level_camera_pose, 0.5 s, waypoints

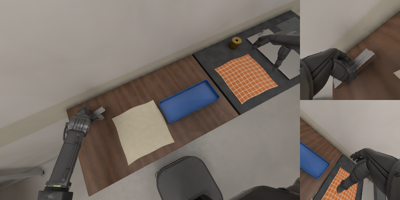R 364 391 307, 0 100 0, -43 0 90, 81, tips 13 -10 103, 18 89 104, 3 90 105, -11 90 102, -24 88 86. L -334 678 193, 0 100 0, 55 1 -83, 26, tips 13 -21 104, 18 -59 105, 3 -60 105, -11 -60 102, -23 -56 92. Base. Camera 720, -4 92 38, 100 5 0
R591598327500600500457500590081t500500500i500500500m500500500r500500500l500500500 L416669298500600500555501417026t500500500i500500500m500500500r500500500l500500500 B500500500

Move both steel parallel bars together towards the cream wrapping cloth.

L447667289500600500546500411011t501479493i500514496m500508497r500502499l500502500
